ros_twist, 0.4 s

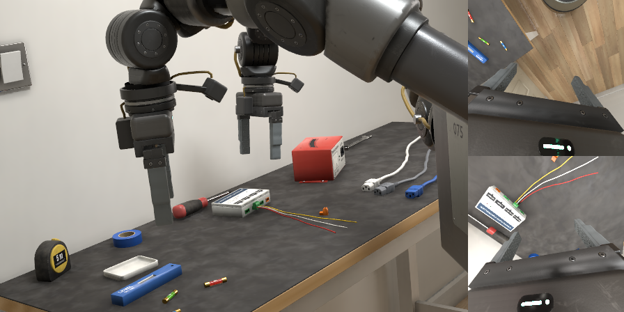R 348 -657 955, 10 9 -99, -45 89 4, 107. L 524 -55 1037, 0 0 -100, 0 100 0, 110. Camera 471 913 1300, -4 -98 -22, -99 7 -12

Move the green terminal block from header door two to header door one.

right_twist: {linear: {x: 0.024, y: -0.205, z: -0.103}, angular: {x: 0.08, y: -0.15, z: 0.59}}
right_gripper: {position: 0.104}
left_twist: {linear: {x: 0.000, y: 0.000, z: 0.000}, angular: {x: 0.00, y: 0.00, z: 0.00}}
left_gripper: {position: 0.110}
